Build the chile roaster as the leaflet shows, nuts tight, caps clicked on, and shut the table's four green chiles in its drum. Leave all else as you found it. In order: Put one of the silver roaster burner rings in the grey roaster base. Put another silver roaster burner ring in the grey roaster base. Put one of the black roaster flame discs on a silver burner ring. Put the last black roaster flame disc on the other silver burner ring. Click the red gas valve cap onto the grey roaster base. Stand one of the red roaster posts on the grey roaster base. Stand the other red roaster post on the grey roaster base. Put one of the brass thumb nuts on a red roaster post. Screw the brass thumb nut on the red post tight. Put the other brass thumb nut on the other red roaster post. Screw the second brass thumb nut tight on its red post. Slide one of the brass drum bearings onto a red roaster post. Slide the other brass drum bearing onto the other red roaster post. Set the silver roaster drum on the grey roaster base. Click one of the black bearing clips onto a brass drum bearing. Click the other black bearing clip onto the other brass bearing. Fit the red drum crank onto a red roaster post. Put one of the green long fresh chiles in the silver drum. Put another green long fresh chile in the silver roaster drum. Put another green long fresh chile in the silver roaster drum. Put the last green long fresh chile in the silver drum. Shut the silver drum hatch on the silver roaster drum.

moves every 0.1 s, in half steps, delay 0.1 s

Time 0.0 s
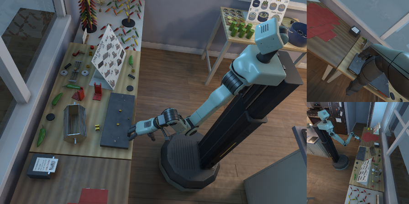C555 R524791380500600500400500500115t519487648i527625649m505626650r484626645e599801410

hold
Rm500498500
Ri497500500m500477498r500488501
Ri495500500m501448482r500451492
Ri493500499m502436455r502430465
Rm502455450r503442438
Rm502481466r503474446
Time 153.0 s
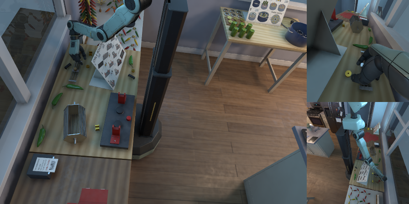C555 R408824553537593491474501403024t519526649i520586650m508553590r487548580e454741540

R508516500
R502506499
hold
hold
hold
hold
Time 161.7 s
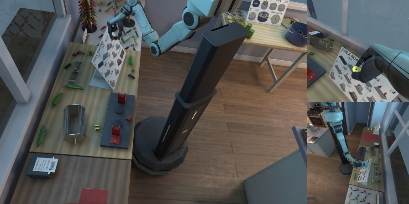C555 R472756552505593463401499486012t521534649i521574651m508554576r487552567e543746525

B464503436
R498500500 B465503438
B466502439
B467502442
B469502443
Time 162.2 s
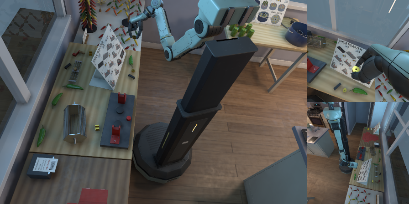C555 R504756560496593463401499510012t521534649i521574651m508554576r487552567e567746516

B470502445
B472502449
B474502453
B476502458
R498500500 B477502462
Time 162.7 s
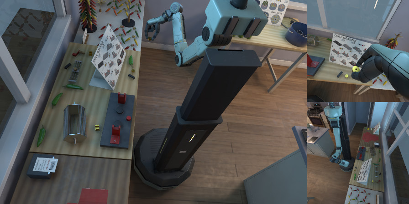C555 R529756561489593465404499529012t521534649i521574651m508554576r487552567e584746504

B480501466
B482501469
R498500501 B485501472
B487501476
B489501480
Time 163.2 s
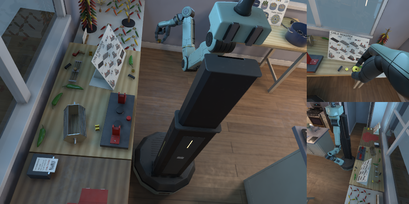C555 R548756558484593467409499542012t521534649i521574651m508554576r487552567e594746495

B491501484
R497500499 B494501489
B497501493
hold
B500501503
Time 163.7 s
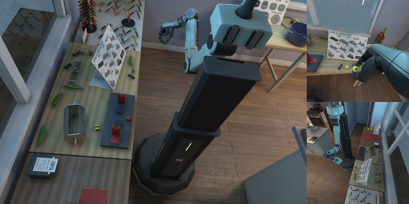C555 R553756556483593467411499546012t521534649i521574651m508554576r487552567e597746490

B500501512
B500501521
B500501530
R497500499 B500501538
B500501545
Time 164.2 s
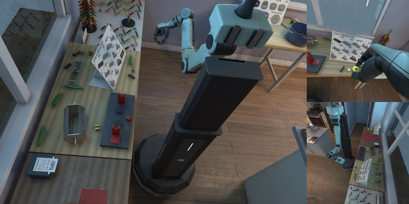C555 R543756552485593466408499539012t521534649i521574651m508554576r487552567e593746490

R498500501 B500501551
Rt500510498 B500501557
B500501560
B499501563
B499501565
